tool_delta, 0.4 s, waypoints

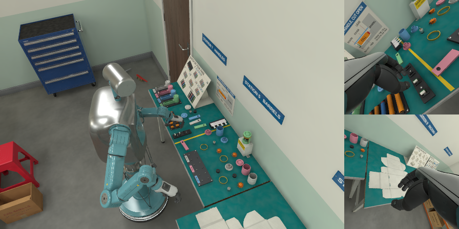R -91 1207 594, 1 100 0, 94 -1 -34, 38, tips 15 20 125, 21 73 125, 4 73 125. L -55 1451 1286, 0 100 0, -95 0 -31, 17, tips 15 -31 124, 21 -63 125, 4 -63 125. Base. Camera 1536, -5 71 70, 100 7 0

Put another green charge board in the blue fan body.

R500500500500500500501t500499500 L515500500500500500499t500500500i500501500m500500500 B500500500
